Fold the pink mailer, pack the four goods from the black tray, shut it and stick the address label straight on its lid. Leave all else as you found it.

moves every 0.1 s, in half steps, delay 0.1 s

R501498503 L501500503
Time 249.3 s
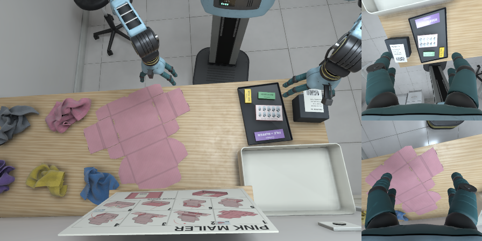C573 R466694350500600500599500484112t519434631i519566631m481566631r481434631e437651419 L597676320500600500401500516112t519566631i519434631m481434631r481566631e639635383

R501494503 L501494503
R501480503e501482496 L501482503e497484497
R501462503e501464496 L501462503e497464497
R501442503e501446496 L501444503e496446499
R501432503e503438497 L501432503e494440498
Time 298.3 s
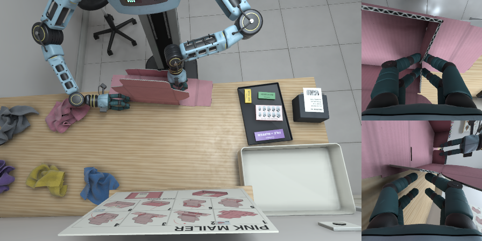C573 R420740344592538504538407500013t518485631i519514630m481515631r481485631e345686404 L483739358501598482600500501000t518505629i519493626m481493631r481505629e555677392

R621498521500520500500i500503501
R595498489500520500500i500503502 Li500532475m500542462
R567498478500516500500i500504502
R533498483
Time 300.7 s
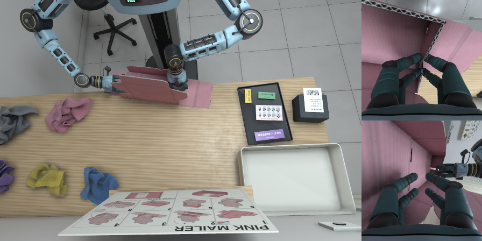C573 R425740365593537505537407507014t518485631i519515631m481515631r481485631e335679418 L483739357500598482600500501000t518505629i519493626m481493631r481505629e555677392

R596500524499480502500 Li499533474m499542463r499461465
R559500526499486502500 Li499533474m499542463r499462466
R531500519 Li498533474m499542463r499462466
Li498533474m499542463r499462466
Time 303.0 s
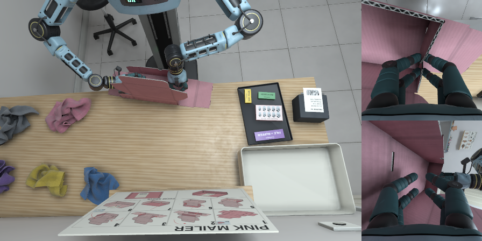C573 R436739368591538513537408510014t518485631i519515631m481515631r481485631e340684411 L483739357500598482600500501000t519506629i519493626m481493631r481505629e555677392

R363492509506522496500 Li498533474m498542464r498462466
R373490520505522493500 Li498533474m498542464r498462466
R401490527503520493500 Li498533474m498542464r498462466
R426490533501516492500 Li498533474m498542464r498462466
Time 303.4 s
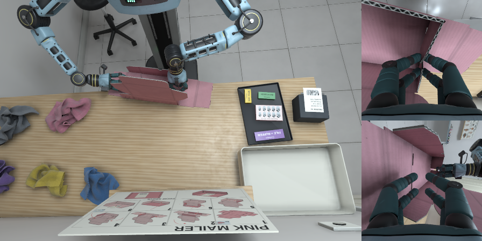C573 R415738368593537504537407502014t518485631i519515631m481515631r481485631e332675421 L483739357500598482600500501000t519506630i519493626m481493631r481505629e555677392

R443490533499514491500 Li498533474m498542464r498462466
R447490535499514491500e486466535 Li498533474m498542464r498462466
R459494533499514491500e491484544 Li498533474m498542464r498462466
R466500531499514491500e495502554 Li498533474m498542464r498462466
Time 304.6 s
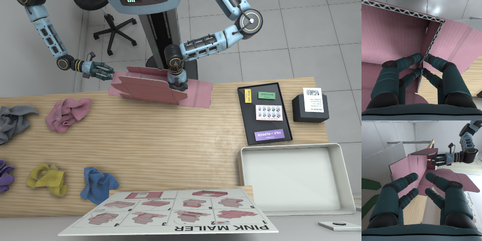C573 R394738382595523478523403495014t518485631i519515631m481515631r481485631e329671446 L483739357500598482600500501000t519506629i519493626m481493631r481505629e555677392

R495622517499516493500e590638549 Li498533473m498542464r498462466
R505618504e585622513 Li498533473m498542464r498462466
R510608497t500489504r500492503 Lt500472480i500532476m500543462
R513572490t500487505
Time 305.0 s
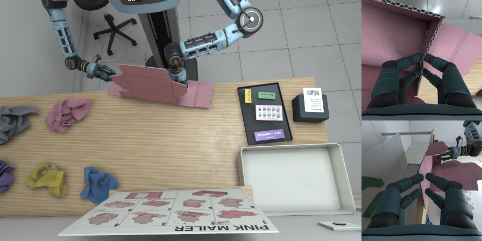C573 R390757387593516467515401495013t518490629i519519632m481518632r481488630e345695456 L483738358500598481600500501000t518506630i519493626m481493631r481505629e555676392

Rt500497501i500491498r500498501
R514524493504498506500i500484497m500483497
Ri500479496m500478496
Ri500475495m500473495
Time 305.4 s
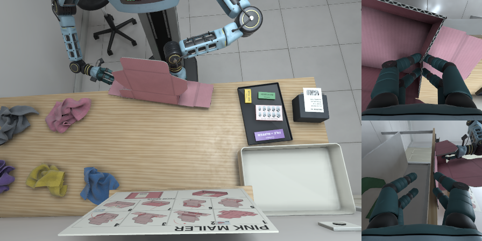C573 R390762387593514466513401496032t518484632i519532634m481533634r481485631e348698455 L483737359500598480600500501000t517505629i519493626m481493631r481505629e555676392

R516514491t500501499i500472493m500470493
R515510491t500493499i500478493m500476493r500492499
R515500491i500477492m500475492
R512492492t500493500i500477492m500474492r500493500e494490515
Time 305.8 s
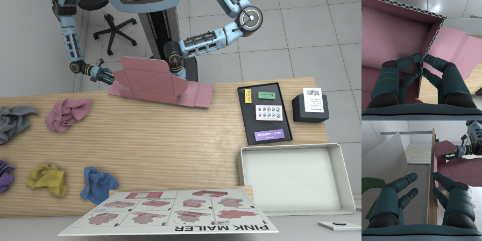C573 R390762387593513466513401496030t518484631i519529633m481531633r481484631e348698455 L483737359500598480600500501000t517506629i519493626m481493631r481505629e555676392

R509486493i500477492m500474492e494488519
R504482495i500478492m500475492e496488520
R498482499m500476493e491482516
R493482501
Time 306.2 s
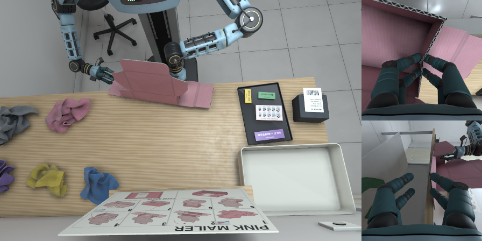C573 R391759386593515467515401496028t518477631i519521630m481522630r481477631e347696458 L483737358500598480600500501000t517505629i519493626m481493631r481505629e555676392

R485484505
R481484510i500489496m500484495
R478484513i500496499m500488496
R479484515i500510504m500504501
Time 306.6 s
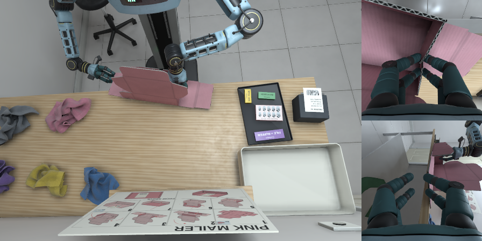C573 R389756387593517467516401494015t518477631i519508625m481510627r481477631e346694460 L483739357500598482600500501000t518505629i519493626m481493631r481505629e555677392

R476486516i500514506m500515505
R481490514i500513505m500517505
R487494510e503498508
Ri500505501
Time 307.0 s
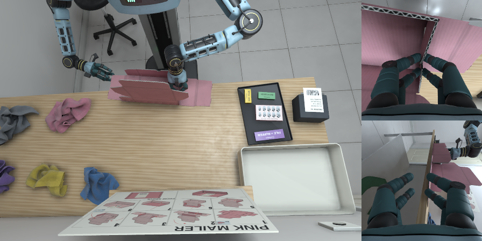C573 R385754389593518468517402494025t518477631i519518630m481516630r481477631e344691461 L483739357500598483600500502000t518505629i519493626m481493631r481505629e555677392

hold
hold
hold
R502474501t500505500i500495500m500496500r500506500 L499502504
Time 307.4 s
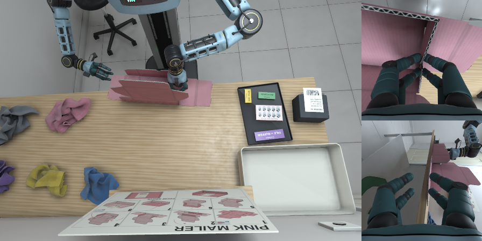C573 R385754390593518468516402494030t518477631i519523631m481522631r481477631e345691462 L483739357500599483600500502000t518505629i519493626m481493631r481505629e555677392

R503446499e501482530 L497498503
R505412493i500495500m500496500e509480547 L495498496500502500500
R509394484501498503500t500505500i500495500m500496500r500505500e519488549 L500498485500504500500
R520398456503496510500t500502499i500496499m500496499r500505498e503490519 L500498472500506500500
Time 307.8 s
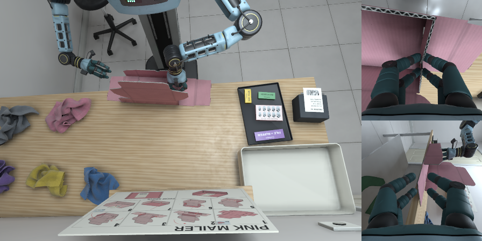C573 R385743389593518468517402494020t518482631i519518631m481518631r481483631e345688468 L482738357501599483600500501000t518505629i519493626m481493631r481505629e554677391

R532416427505492515500t500510496i500484494m500484494r500517493e480492475 L502498464500508500500
R543442399505488519500t500503499i500494498m500495499r500507498e458496427 L501500460500510500500
R546462385505486519500t500509497i500486494m500487495r500514494e453500393 L503500460500510500500
R542482375505486519500t500498502i500502502m500502502r500497502e460508370 L503500465500508500500
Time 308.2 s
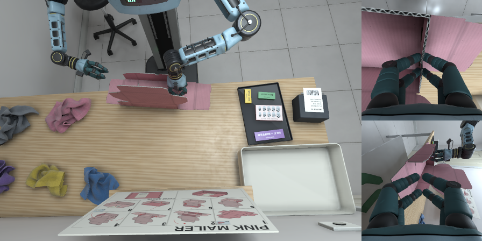C573 R391732375593528474527404492003t518489629i519508628m481509628r481494628e341688460 L482738350500599484600499496000t519505629i519493626m481493631r481505629e552676389

R534496372504486517500t500496502i500507503m500506503r500491503e478518357 L503498471497508501500
R524508370501486513500 L501498481
R518516369500484511500 L502500490
R516520379500486506500r500497501 L501504496
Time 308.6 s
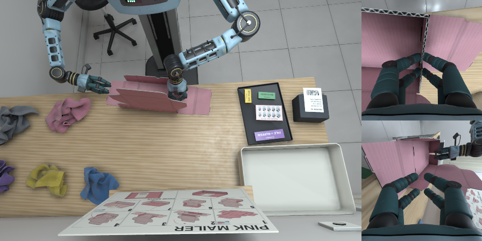C573 R395732357592534482534406493011t518485631i519513630m481513631r481487630e338690443 L483738346499599483600500492000t519505629i519493626m481493631r481505629e552675388

R514518396500486506500 L501510498t499473480i501532475m501542461r501461465
R512512427 L501514498
R509506456500494504500 L501516498
R506502479 L503516497
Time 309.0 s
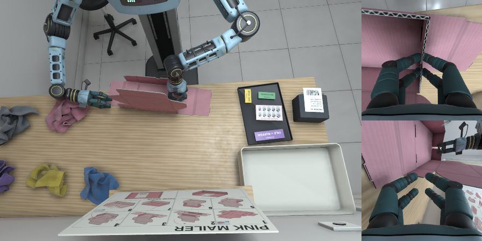C573 R397735341593536489536407496013t518485631i519515631m481515631r481485631e345697422 L482739346499598482600500492000t518505629i519493626m481493631r481505629e552676388

R502502490
L503516497t500473481i501532476m501542462r501461466
hold
hold
hold
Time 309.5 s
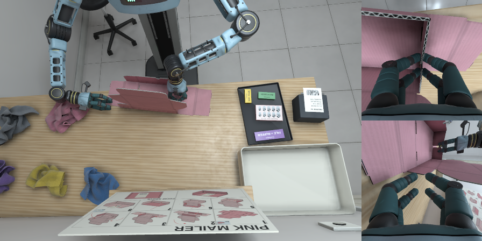C573 R397735339592537490537407496014t518485631i519515631m481515631r481485631e347697419 L482739346499598482600500492000t517505629i519493626m481493631r481505629e551676388

hold
R503500497
hold
R504500495
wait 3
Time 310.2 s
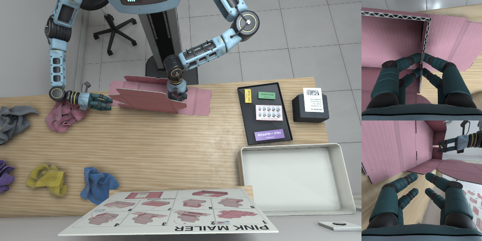C573 R398735339592537490537407496014t518485631i519515631m481515631r481485631e347697419 L482739346499598482600500492000t517505629i519493626m481493631r481505629e551676388

R501510477500504500500
R508520454500508500500
R540528438504508500500
R571526447506508500500
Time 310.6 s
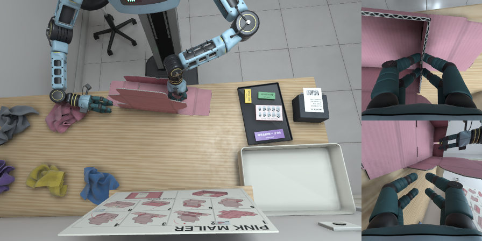C573 R399738334592537488537407494014t518485631i519515631m481515631r481485631e351699414 L482739346499598482600500492000t517505629i519493626m481493631r481505629e551676388

R573518495
R555508550504504501500e482506551
R551502592e460500583
R566498604
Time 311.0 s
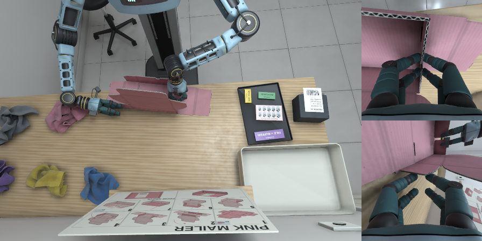C573 R409740337591538486537408491013t518485631i519514631m481515631r481485631e351701418 L482739346499598482600500492000t517505629i519493626m481493631r481505629e551676388

R594496592
R615496568501504498500i500501501 Lt502473480
R622496530501512498500i500502501
R618500496501520498500i500505502
